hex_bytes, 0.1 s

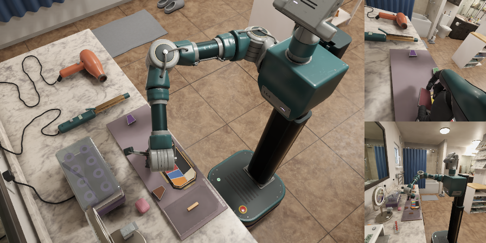R -111 991 525, -28 96 3, 9 -1 100, 23, tips 17 20 107, 17 72 108, 7 45 63, -10 42 57, -22 42 51. Base. Camera 1047, 1 82 57, 100 -1 0

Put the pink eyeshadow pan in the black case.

7B27EA7E885D8106B5EB07FC8137F98027ED7F9800800800800800800800800800800800800
